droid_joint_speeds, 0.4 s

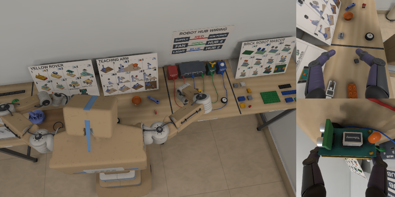R joints 90 63 -126 93 -66 -50 108, 365 -648 76, 23 -72 -66, 95 30 1, 126, tips 0 -73 146, 0 70 147. L joints 81 58 -106 117 -25 4 154, 362 139 126, 16 -73 -66, -98 -20 -1, 54, tips 0 35 146, 0 -35 147. Torso joints 528. Base. Camera -248 -202 1437, 42 -4 -91, -7 -100 1

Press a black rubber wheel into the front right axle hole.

[-0.15, -0.03, 0.06, -0.09, 0.12, -0.02, -0.06, 0.12, 0.000, 0.000, 0.000, 0.000, 0.000, 0.000, 0.00, 0.00, 0.00, 0.00, 0.00, 0.00, 0.00, 0.58, 0.000, 0.000, 0.000, 0.000, 0.000, 0.000, 0.000, 0.000, 0.000, 0.000]
